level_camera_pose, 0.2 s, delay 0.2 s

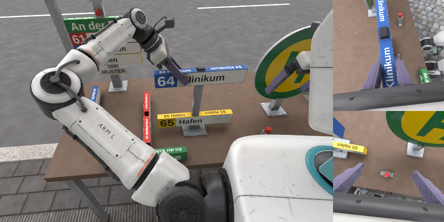R 425 398 517, -8 94 34, 99 3 12, 128. L 59 380 567, 61 79 5, 8 0 -100, 29. Base. Camera 664, -1 69 72, 100 2 0
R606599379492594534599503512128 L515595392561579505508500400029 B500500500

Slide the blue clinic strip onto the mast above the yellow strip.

L515618391561579505508500400000
